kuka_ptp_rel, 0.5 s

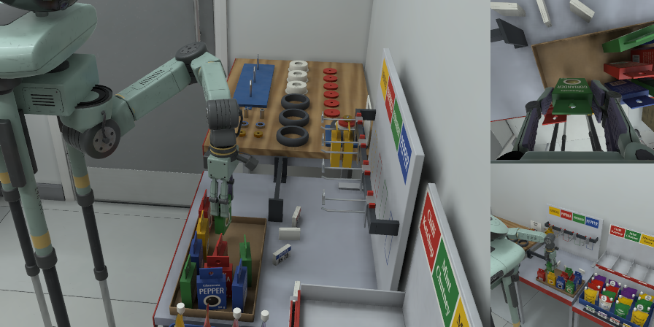R joints -57 105 78 129 71 89 -64, 579 -67 134, 0 0 -100, -17 -99 0, 63. Torso joints 614. Base. Camera 767 -1146 918, -11 85 -52, 99 12 0

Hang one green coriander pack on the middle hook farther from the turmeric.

PTP_REL {A1 5.78, A2 -3.67, A3 -3.06, A4 -9.85, A5 1.95, A6 8.13, A7 42.06}
GRIP(59.2)
